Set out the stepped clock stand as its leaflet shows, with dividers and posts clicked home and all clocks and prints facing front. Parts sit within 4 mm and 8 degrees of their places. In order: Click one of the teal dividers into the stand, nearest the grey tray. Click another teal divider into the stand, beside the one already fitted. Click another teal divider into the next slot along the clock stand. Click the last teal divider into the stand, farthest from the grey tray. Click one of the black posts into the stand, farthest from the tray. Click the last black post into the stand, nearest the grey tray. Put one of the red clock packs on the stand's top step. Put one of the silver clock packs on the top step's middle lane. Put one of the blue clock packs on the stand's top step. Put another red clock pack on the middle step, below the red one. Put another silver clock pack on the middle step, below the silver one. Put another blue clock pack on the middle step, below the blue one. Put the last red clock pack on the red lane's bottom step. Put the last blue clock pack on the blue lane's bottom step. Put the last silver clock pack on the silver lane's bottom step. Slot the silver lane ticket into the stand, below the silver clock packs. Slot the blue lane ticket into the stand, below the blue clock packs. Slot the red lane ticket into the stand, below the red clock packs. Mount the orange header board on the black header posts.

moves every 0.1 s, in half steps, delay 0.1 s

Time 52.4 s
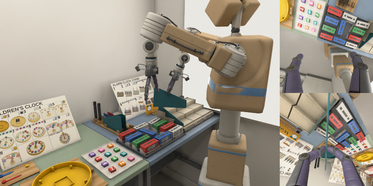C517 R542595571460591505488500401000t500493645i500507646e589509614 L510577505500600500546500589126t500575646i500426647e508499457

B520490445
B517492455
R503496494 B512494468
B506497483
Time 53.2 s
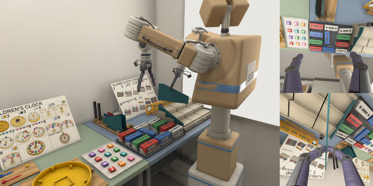C517 R550595591461591512471500404000t500493645i500507646e601509624 L506577531500600500561500579126t500575646i500426647e497499480

hold
hold
hold
hold
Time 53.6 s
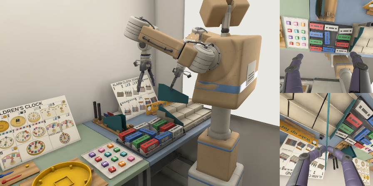C517 R549595591461592512471500404000t500493645i500507646e601509624 L506577531500600500561500579126t500575646i500426647e497499480

R518502500500514502500e495490491
R536508504500532502500e487474476
R556512506502546502500e475460457
R568516506502554502500e464458442
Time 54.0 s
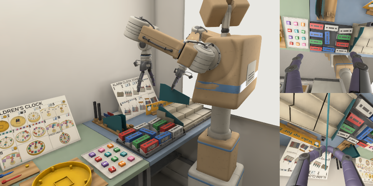C517 R553597592462591516460499408000t500493645i500507646e599506621 L506577531500600500561500579126t500575646i500426647e497499480

R564520505502550500500e462472441
R554528504502540500500e463498453
R530532501500522500500
R514532500
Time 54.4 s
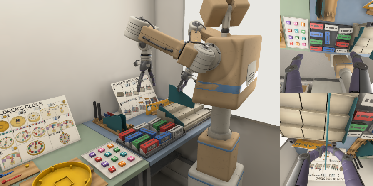C517 R566602593469590529432500427000t500493645i500507646e591501609 L506577531500600500561500579126t500575646i500426647e497499480

R506518501
hold
hold
R502496496
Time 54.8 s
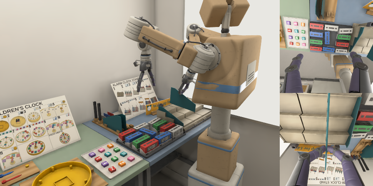C517 R567606594470591530429500430000t500493645i500507646e589505609 L506577531500600500561500579126t500575646i500426647e497499480

hold
hold
hold
R502500500
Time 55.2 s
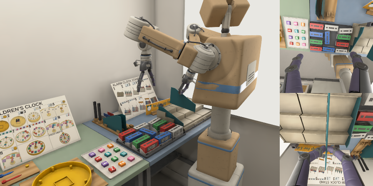C517 R567606593470591530429500430000t500493645i500507646e589505609 L506577531500600500561500579126t500575646i500426647e497499480

R502504500502500502500
R504506500t500515492i500479489
R504506500
R502508500
